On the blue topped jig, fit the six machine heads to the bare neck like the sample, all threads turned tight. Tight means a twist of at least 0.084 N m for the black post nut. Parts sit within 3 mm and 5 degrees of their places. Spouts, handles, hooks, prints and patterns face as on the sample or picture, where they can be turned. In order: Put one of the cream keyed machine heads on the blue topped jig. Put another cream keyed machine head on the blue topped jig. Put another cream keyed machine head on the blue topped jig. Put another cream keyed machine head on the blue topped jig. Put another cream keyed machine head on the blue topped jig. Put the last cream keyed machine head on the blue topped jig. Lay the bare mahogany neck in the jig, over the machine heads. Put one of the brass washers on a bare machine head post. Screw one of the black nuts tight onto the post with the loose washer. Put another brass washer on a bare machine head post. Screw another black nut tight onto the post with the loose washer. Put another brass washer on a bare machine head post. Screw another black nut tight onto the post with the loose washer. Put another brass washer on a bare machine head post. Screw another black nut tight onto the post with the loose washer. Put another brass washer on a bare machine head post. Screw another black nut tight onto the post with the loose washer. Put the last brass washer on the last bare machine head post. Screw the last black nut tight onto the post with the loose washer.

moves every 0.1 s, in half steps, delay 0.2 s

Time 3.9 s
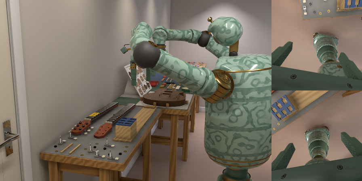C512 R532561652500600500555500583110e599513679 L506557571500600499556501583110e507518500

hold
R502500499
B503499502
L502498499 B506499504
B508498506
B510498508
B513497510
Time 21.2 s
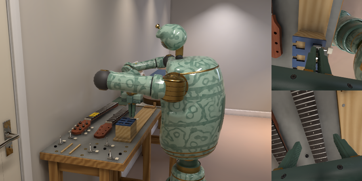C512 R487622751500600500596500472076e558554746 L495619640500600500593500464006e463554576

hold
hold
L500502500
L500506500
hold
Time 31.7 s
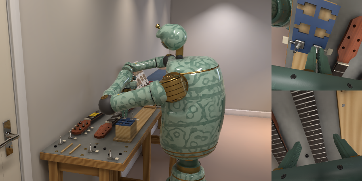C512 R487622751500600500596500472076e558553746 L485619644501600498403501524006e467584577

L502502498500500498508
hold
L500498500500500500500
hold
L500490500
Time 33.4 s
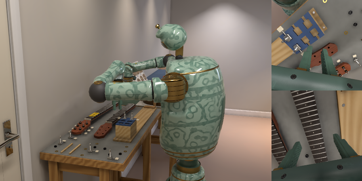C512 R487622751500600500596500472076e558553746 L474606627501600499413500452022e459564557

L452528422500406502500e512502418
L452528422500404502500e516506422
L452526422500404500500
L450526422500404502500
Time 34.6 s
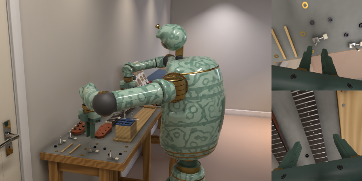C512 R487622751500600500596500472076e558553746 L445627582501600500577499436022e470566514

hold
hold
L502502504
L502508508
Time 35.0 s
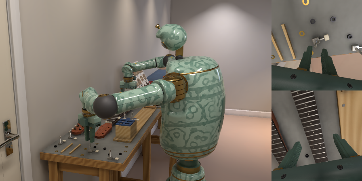C512 R487622751500600500596500472076e558553746 L445630582500600500578500438022e470568513

L500520508
L500530504
L500534500
L500534500500500500500
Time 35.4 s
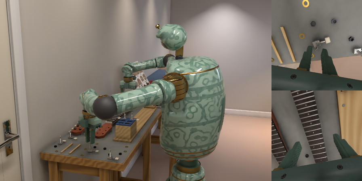C512 R487622751500600500596500472076e558553746 L445634583500600500578500437022e470569514

L500526500
L502516500
hold
hold
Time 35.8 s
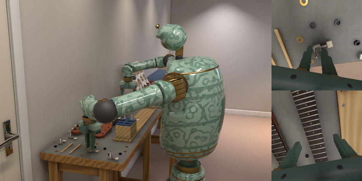C512 R487622751500600500596500472076e558553746 L445640583500600500578500438022e470573515

L500500500500500500478
hold
hold
hold
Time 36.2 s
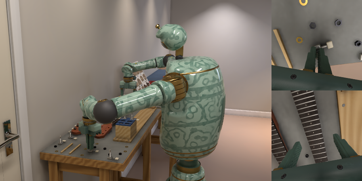C512 R487622751500600500596500472076e558553746 L445641583500600500578500437006e470573515

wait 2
L502488500
L504476502
L516460516500502500500
L534446536500504500500
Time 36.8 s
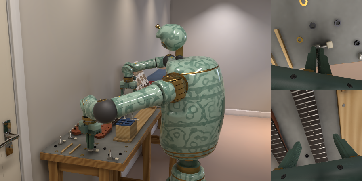C512 R487622751500600500596500472076e558553746 L445639583500600500578500438006e470573515

L552436556500506500500
L566434570500506498500
L572434576500508498500
L574438578500508500500
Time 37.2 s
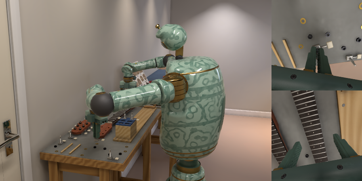C512 R487622751500600500596500472076e558553746 L454627592499600500576501435006e467567519

L580450582500508498500
L584462586500510498500
L584478588502510498500
L584490588502510498500
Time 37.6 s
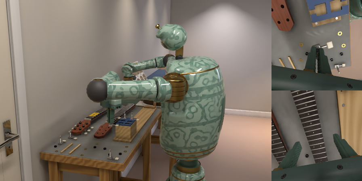C512 R487622751500600500596500472076e558553746 L471615610500600499572500430006e461558535

L578496580500508500500
L568500568502506500500
L544508544502504498500
L520512520
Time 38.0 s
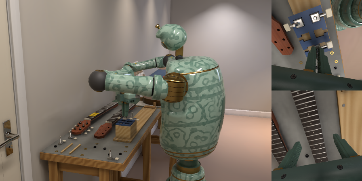C512 R487622751500600500596500472076e558553746 L488613627499600499567499426006e460552559

L506510506
hold
hold
hold
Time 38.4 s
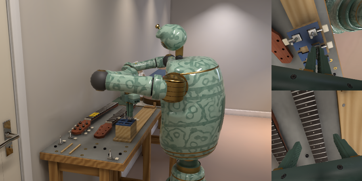C512 R487622751500600500596500472076e558553746 L493615632500600499566499425006e461553567

L500502498
L498508498500502502500
L498512498
L500514498
L502512498
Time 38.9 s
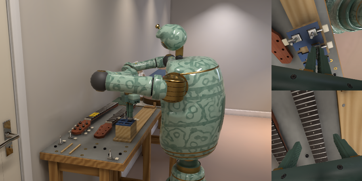C512 R487622751500600500596500472076e558553746 L492616631500600499566500424006e461554567

L502508498
hold
hold
hold
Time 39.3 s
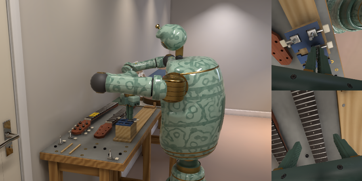C512 R487622751500600500596500472076e558553746 L492619631499600499565500424006e460556567

L500502500
L500504500
L500504500
hold
L502500498
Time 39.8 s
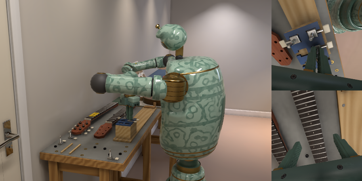C512 R487622751500600500596500472076e558553746 L492619631500600499565500424006e460556567

L502500498500500500510
L502500500500500500508
L500498500
L500490500
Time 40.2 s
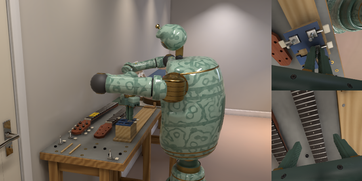C512 R487622751500600500596500472076e558553746 L492620631500600499565500424016e460557567

L500478500
L502460500e502478500
L500444496500498500500
L496432484500496500500
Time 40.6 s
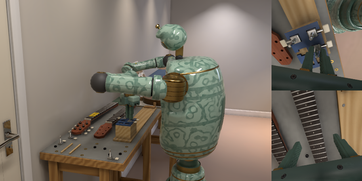C512 R487622751500600500596500472076e558553746 L492617631500600499565500424014e460555567

L492434468500494500508
L482466436500486500500
L470504406500480500500
L464528388500476500500
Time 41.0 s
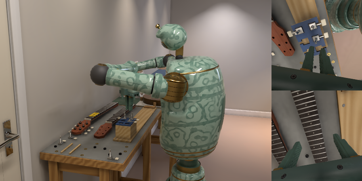C512 R487622751500600500596500472076e558553746 L491604628499600500567500426022e461545562

L464536382498474500500
L466538382498474500500e524542366
L466540382500474500500e540546366
L464540382498474500500
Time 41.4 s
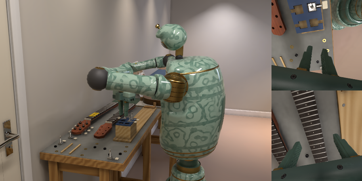C512 R487622751500600500596500472076e558553746 L484608605499600500579500439022e462547536

L464540382498476500500
L466538386498476500500
L468540394498476500500
L478548424498484500500
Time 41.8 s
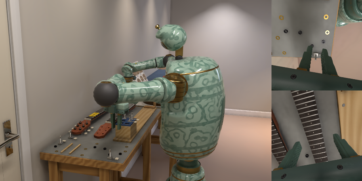C512 R487622751500600500596500472076e558553746 L476616580500600501589500455022e473556507

L488556456498492500500
L494546480
L498528494
hold
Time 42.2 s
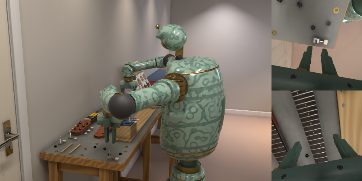C512 R487622751500600500596500472076e558553746 L471626564501600501594500467022e486562493

hold
L500500500
hold
hold
hold
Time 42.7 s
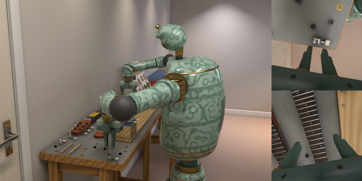C512 R487622751500600500596500472076e558553746 L470630563500600500594500467022e487564493

L502502504
L502508508
L500520506
L500532502
L500536502
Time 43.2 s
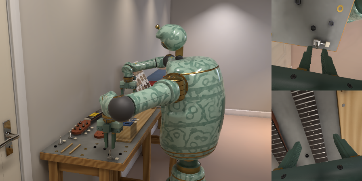C512 R487622751500600500596500472076e558553746 L470632564500600500594500467022e486564494

L500534500
L500524500
L502514500
L502506500
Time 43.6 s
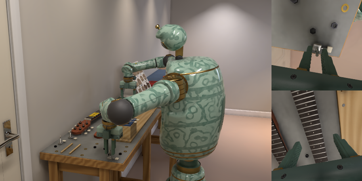C512 R487622751500600500596500472076e558553746 L470639564500600500594500467022e485567495

hold
L500500498
L500500498500500500478
hold
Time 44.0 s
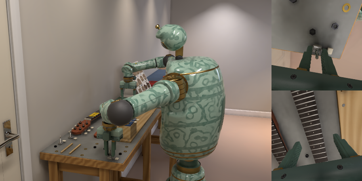C512 R487622751500600500596500472076e558553746 L470641565500600500594500467022e485568495

hold
hold
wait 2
L502488500
L502476504500504502500
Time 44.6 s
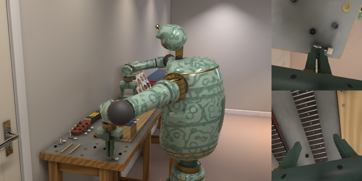C512 R487622751500600500596500472076e558553746 L470641564500600500594500467006e485568495

L504468520500524502500
L508462538500548500500
L510462558498570498500
L512464570498586498500
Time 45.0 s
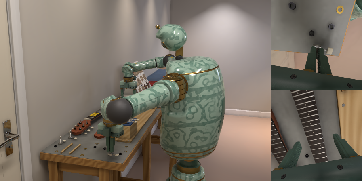C512 R487622751500600500596500472076e558553746 L471635567499600500589501455006e484567496

L514466574500594500500
L516466574502596500500
L514466574500594500500
L514466574500594500500
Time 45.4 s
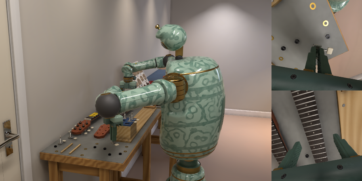C512 R487622751500600500596500472076e558553746 L474628582500600499542500409006e473565508

L514466576500596500500
L514466576500596500500
L516470574500594498500
L516474572500594498500
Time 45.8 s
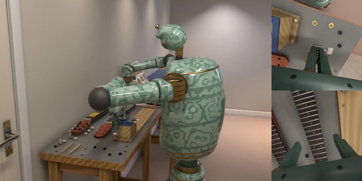C512 R487622751500600500596500472076e558553746 L477620599500600499470499404006e464564525

L514478574502596500500
L514482574502596500500
L514488572500596500500
L514494572500594500500
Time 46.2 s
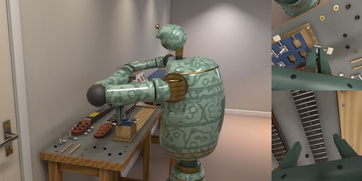C512 R487622751500600500596500472076e558553746 L480615615500600499414500449006e460565544

L514498566500586500500
L512500554500572500500
L506506534502546500500
L504512516502522500500
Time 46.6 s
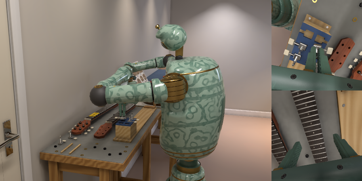C512 R487622751500600500596500472076e558553746 L483614630500600498401500515006e460569561

L502510504502508500500
L500504500500502500500
hold
hold
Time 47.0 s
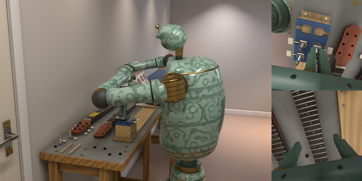C512 R487622751500600500596500472076e558553746 L484616634500600499405500531006e461574566

L502502500
L502506500e506514504
L502510500e506518500
L502512500e504514500
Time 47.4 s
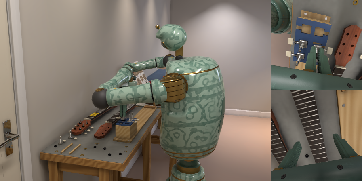C512 R487622751500600500596500472076e558553746 L484616634500600499405500531006e461574566

L500510500e502510500
L500506500e500504498
L500506500
hold
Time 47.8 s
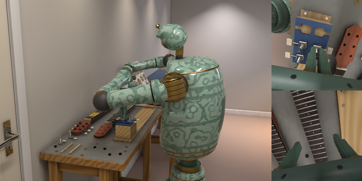C512 R487622751500600500596500472076e558553746 L484618634500600499405501531006e462577566

hold
L502502500
L502504500
L500504498
L500502498
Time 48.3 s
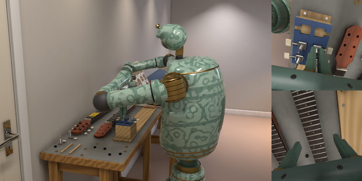C512 R487622751500600500596500472076e558553746 L484619634500600499405500531006e463577566

hold
L502502500500500500510
L502502500500500500508
hold
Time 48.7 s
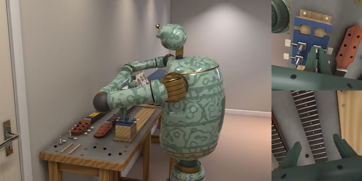C512 R487622751500600500596500472076e558553746 L484619634500600499405500531006e463578566

hold
L500496498
L500490498
L500480500
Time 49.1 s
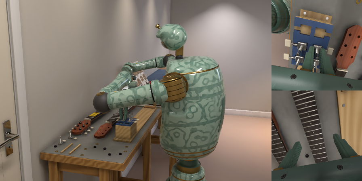C512 R487622751500600500596500472076e558553746 L484620634500600499405500531014e463578566

L500462500
L500446500
L492434498500488500500
L478432496500472500500
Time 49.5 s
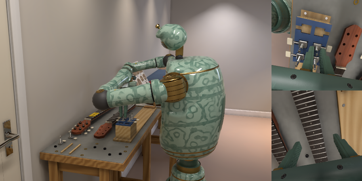C512 R487622751500600500596500472076e558553746 L484615634500600499405500531014e462574566

L456456494500444500500
L438488492500420500508
L428510488500408500500
L424518488502406502500e498496476
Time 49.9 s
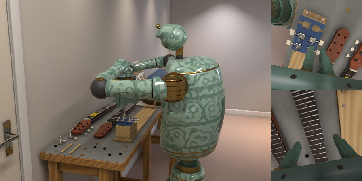C512 R487622751500600500596500472076e558553746 L478603634500600499400500507014e460561565

L424522488502404502500
L426524488500404500500
L424522488500404500500
L426522490500404502500
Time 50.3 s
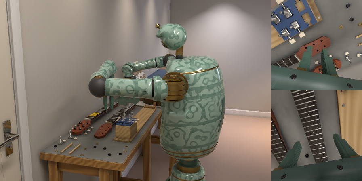C512 R487622751500600500596500472076e558553746 L462606632500600500420500440022e460558559

L426524488500404502500
L426524488500404502500
L426522488500404502500
L426522490500404502500
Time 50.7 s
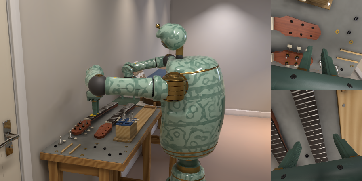C512 R487622751500600500596500472076e558553746 L445612629501600499482500402022e459557558

L426522490502404502500
L426524490502406502500
L428524490500408500500
L434528490500414500500
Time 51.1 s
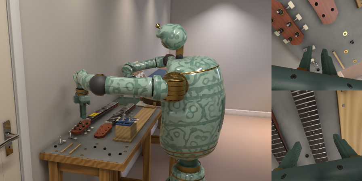C512 R487622751500600500596500472076e558553746 L428617627500600500554500416022e460557562

L454540494500438502500
L474550496500464502500
L490540500500484502500
L498524500
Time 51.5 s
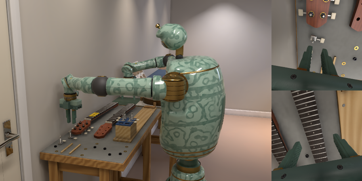C512 R487622751500600500596500472076e558553746 L414624625500600500593500462022e461561571

L502510500
hold
L502500500
hold
